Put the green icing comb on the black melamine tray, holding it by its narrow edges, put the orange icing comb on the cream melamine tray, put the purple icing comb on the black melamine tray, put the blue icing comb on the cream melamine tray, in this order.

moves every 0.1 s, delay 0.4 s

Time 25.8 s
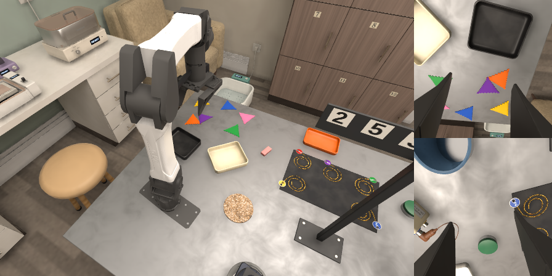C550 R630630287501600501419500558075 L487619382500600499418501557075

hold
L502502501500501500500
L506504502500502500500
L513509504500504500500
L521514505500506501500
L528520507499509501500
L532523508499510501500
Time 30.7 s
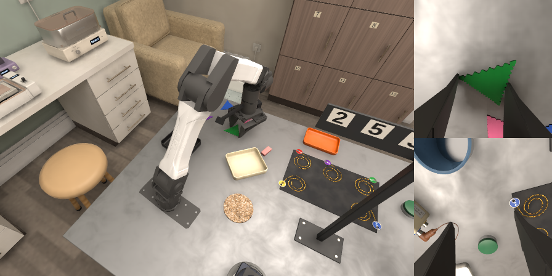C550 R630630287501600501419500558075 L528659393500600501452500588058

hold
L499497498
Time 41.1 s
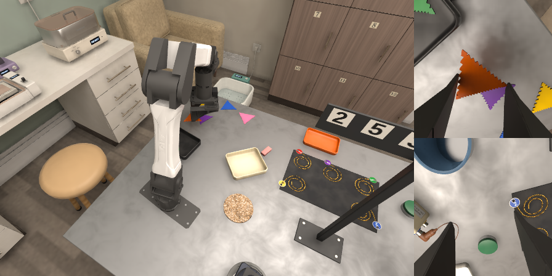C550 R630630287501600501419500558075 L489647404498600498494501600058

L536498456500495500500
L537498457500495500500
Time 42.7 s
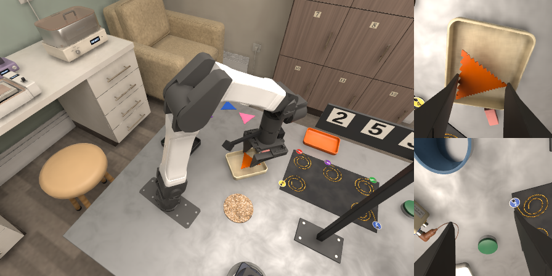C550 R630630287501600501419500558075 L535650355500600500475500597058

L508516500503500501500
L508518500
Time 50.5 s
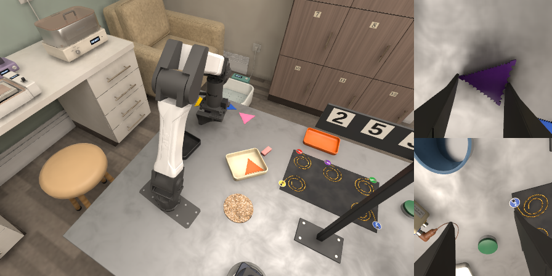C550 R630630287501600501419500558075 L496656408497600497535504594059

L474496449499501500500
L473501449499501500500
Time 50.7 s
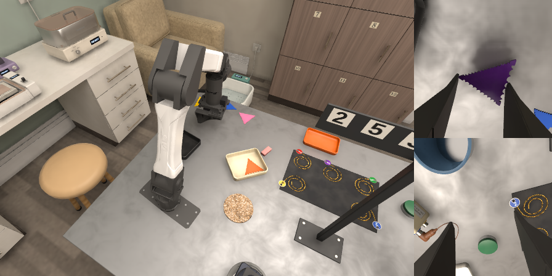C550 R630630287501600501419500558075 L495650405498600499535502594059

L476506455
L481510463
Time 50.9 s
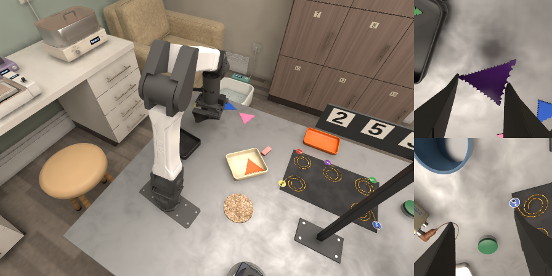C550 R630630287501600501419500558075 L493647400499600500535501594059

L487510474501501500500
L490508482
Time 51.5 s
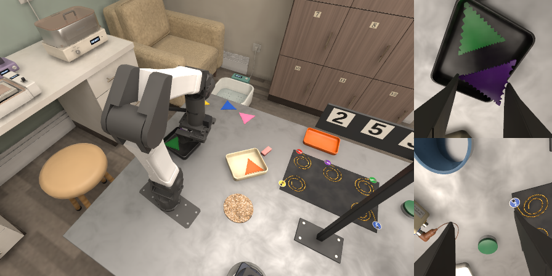C550 R630630287501600501419500558075 L481649376498600499537502593059

L500505499
L501510498500501500500
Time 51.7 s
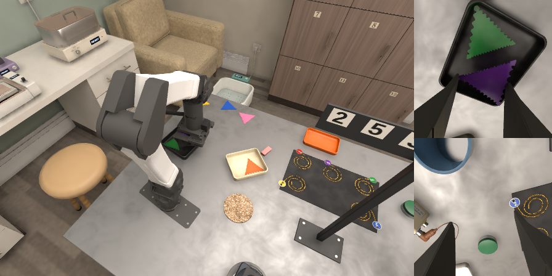C550 R630630287501600501419500558075 L480649375498600499537502593059

L502515497
L504516497
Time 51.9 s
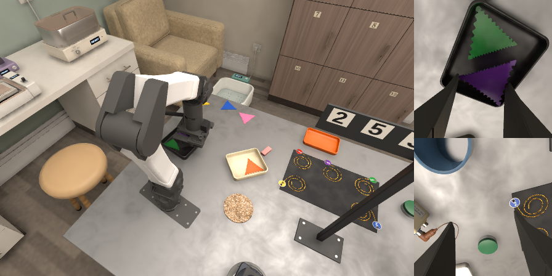C550 R630630287501600501419500558075 L480650374498600499537502593059

L504517497
L503516497
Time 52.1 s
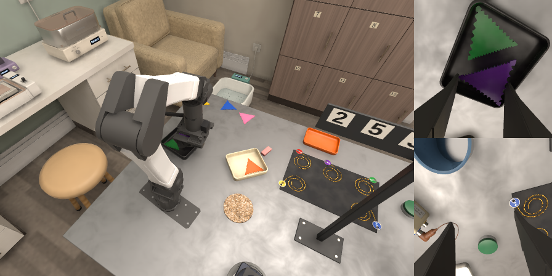C550 R630630287501600501419500558075 L480651374498600499537502593059

L501513498
L501510498
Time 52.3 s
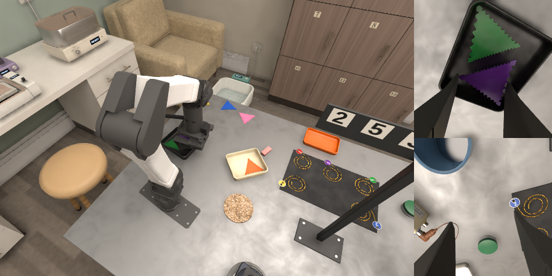C550 R630630287501600501419500558075 L481654374498600499537501593059

L500507499
hold
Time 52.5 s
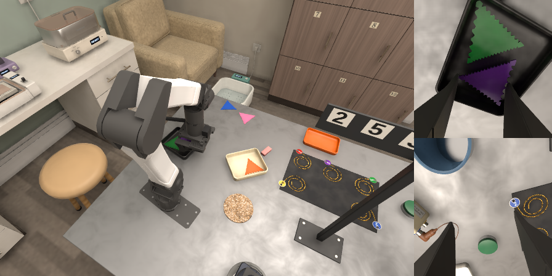C550 R630630287501600501419500558075 L481656374498600499538501593059

hold
L500500500500500500500
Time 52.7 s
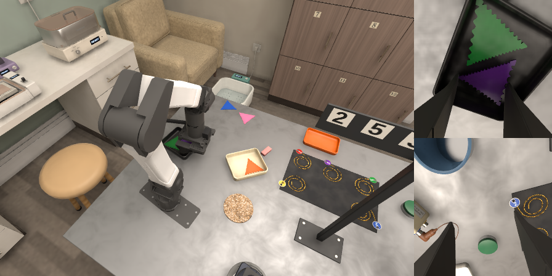C550 R630630287501600501419500558075 L481658374498600499538501593059

hold
hold
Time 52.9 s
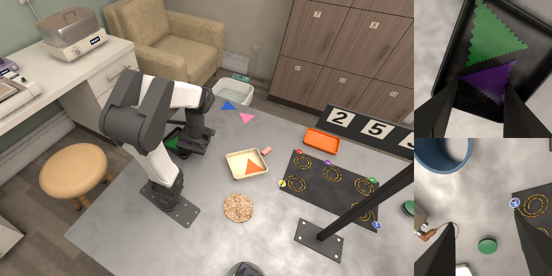C550 R630630287501600501419500558075 L481658374498600499538501593059

hold
L500500500500500500507
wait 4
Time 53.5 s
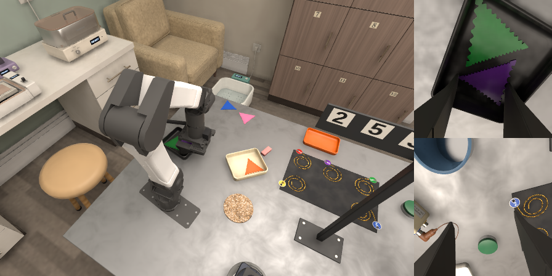C550 R630630287501600501419500558075 L481658374498600499538501593060

hold
L500494499499500500500
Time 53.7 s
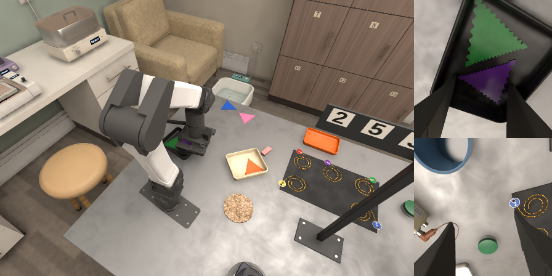C550 R630630287501600501419500558075 L481658374498600500538501593066

L500488498
L501479500500500500500
L502474503501499499503
L506473508
L510476512501498499509
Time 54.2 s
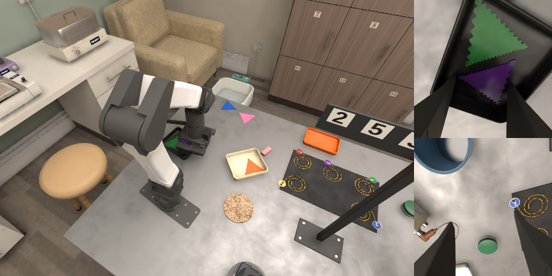C550 R630630287501600501419500558075 L481657373498600498538503593066

L515482520501496498500
L521489528500494498500
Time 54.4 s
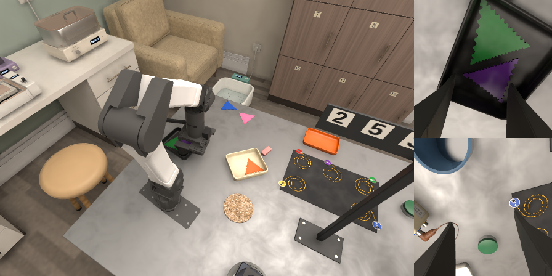C550 R630630287501600501419500558075 L481654372497600497537503593066

L527494537499493497500
L532495543499492496500
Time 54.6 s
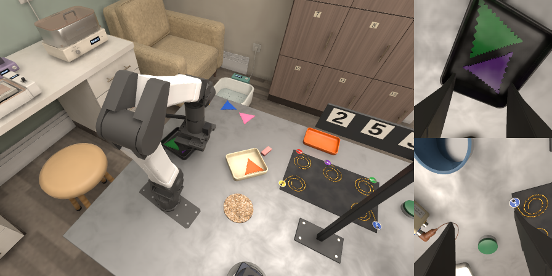C550 R630630287501600501419500558075 L482649374498600498537502593066

L534497546499491496500
L535498547499490496500
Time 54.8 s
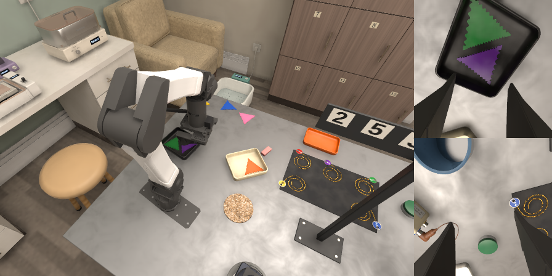C550 R630630287501600501419500558075 L485646378499600499534501594075

L534501547499490496500
L533502546499491496500
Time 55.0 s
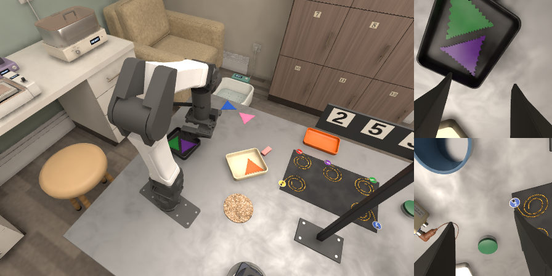C550 R630630287501600501419500558075 L489645386501600499530501595075

L533502546498491496500
L533502545498491497500
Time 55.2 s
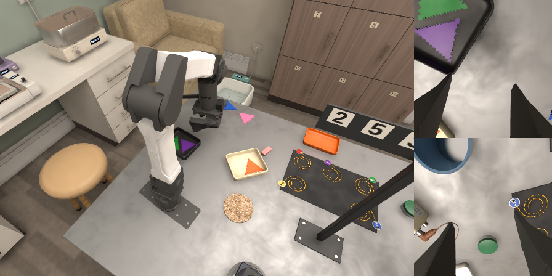C550 R630630287501600501419500558075 L496644395504600499524500597075

L531503541498492497500
L528505536498492497500
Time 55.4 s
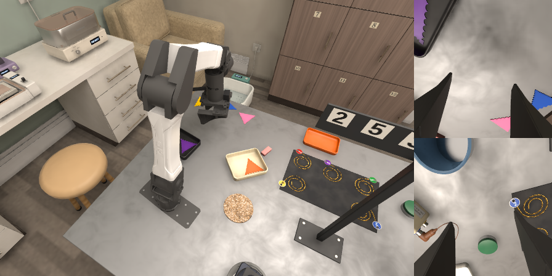C550 R630630287501600501419500558075 L502644404507600500518499598075

L524509529498493497500
L520513524498495498500
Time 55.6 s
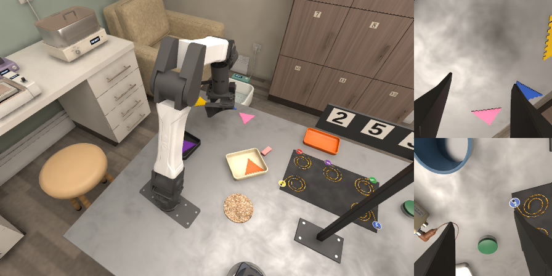C550 R630630287501600501419500558075 L507644413509600500512498599075

L516516517498496499500
L513517512
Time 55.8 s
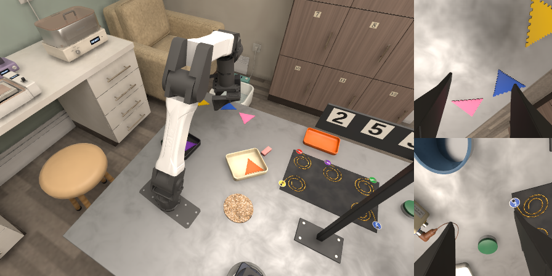C550 R630630287501600501419500558075 L512644419511599501508498600075

L510515507498498499500
L508513504
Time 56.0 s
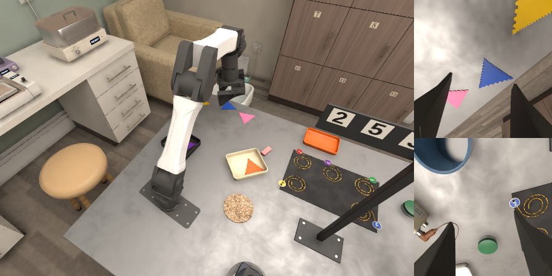C550 R630630287501600501419500558075 L516645426513599502503498600075

hold
hold
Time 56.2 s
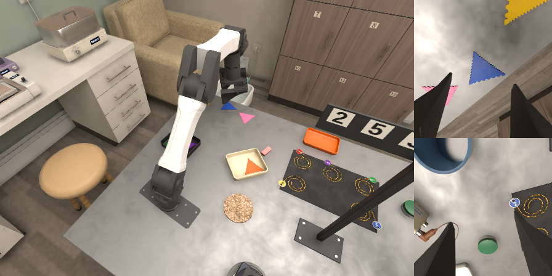C550 R630630287501600501419500558075 L519647430514599502500498600075

L503505499
hold
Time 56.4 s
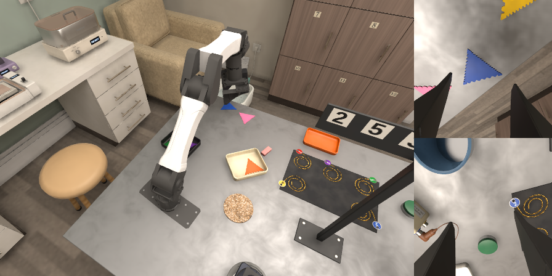C550 R630630287501600501419500558075 L521649432514599501499499600075

hold
L506507499
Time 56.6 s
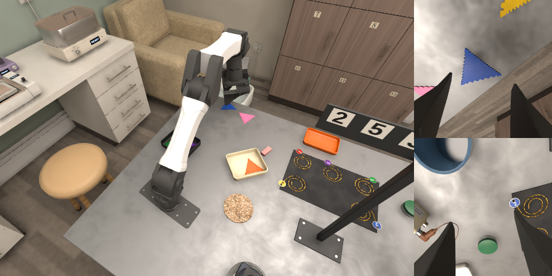C550 R630630287501600501419500558075 L521650432514599501499499600075

L509510498
L512514499499499499500
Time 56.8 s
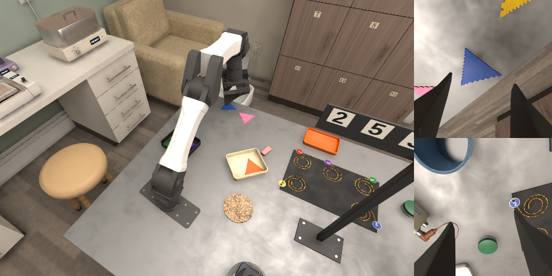C550 R630630287501600501419500558075 L521650432514599501499499600075

L512516499499499499497
L510519499
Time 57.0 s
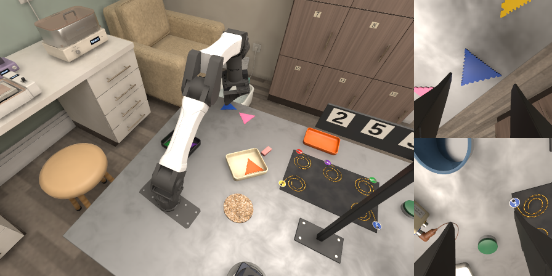C550 R630630287501600501419500558075 L521651432514599501499499600075

L507521498498500499500
L504521497
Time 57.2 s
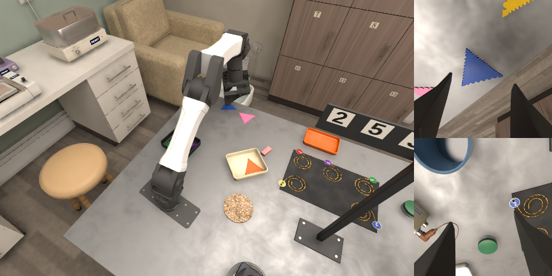C550 R630630287501600501419500558075 L522652432514599501499500600075

L503520496
L502518496
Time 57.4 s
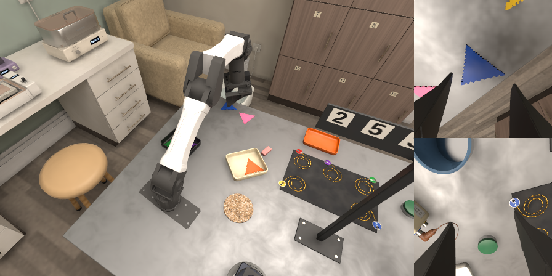C550 R630630287501600501419500558075 L524653432515599501498499600072

L501515497498500500497
L502511497498500500497
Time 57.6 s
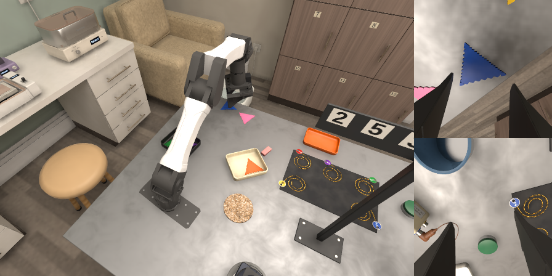C550 R630630287501600501419500558075 L525656432516599501499499600072

hold
hold
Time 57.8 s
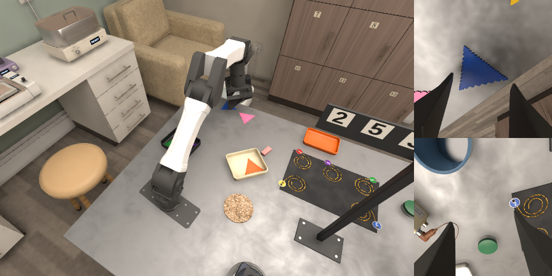C550 R630630287501600501419500558075 L525658432516599501499499600072

hold
hold
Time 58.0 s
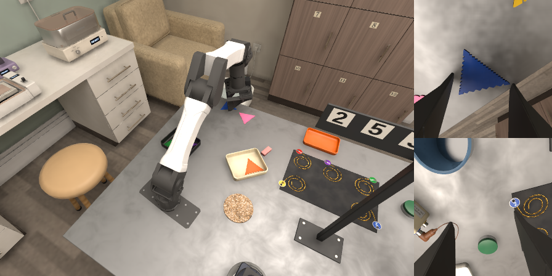C550 R630630287501600501419500558075 L525659432515599500499500600069

L502510498
L502511498499500500497
hold
L502512498499500500497
hold
L502512499499500500497
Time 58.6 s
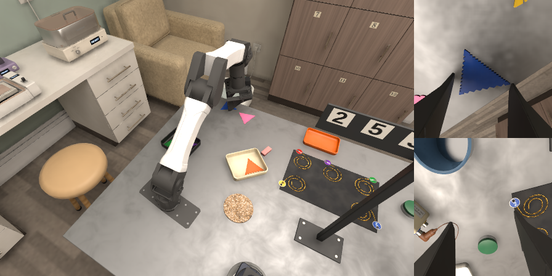C550 R630630287501600501419500558075 L525659432515599500499500600069

hold
L502511499499500500497
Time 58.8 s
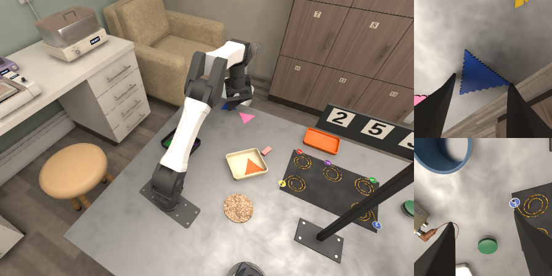C550 R630630287501600501419500558075 L525659432515599500498500600063

hold
hold
